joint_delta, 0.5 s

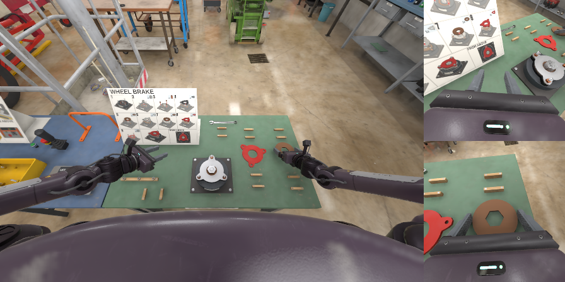R joints 59 70 -121 92 21 -21 -88, 509 -398 17, 77 1 -64, 1 -100 0, 103. L joints 35 87 -84 123 5 -6 -119, 434 226 137, 64 -50 -59, -62 -79 0, 46. Torso joints 890. Base. Head 0 57. Camera 124 0 708, 54 0 -84, 0 -100 0

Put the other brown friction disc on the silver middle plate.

R529558512647470507379490 L500501500500500501500500 B500500500
